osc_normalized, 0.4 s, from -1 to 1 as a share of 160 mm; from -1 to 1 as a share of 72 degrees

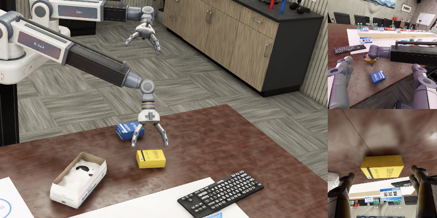R 767 -268 67, 29 -53 -80, 88 47 1, 124, tips 0 -71 146, 12 71 147, -12 70 147. L 606 45 364, 21 -92 -34, -96 -26 12, 126, tips 0 75 145, 12 -74 147, -12 -74 147. Camera 1098 -1781 1119, -17 86 -49, 96 26 12

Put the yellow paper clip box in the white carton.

[0.032, -0.061, -0.211, 0.000, 0.000, 0.000, -0.98, 0.000, -0.010, -0.006, 0.000, -0.001, -0.006, 0.000, 0.006, -0.006, 0.000, 0.000, 0.000, 0.000, 0.000, 0.000, -1.00, 0.000, 0.000, 0.000, 0.000, 0.000, 0.000, 0.000, 0.000, 0.000]
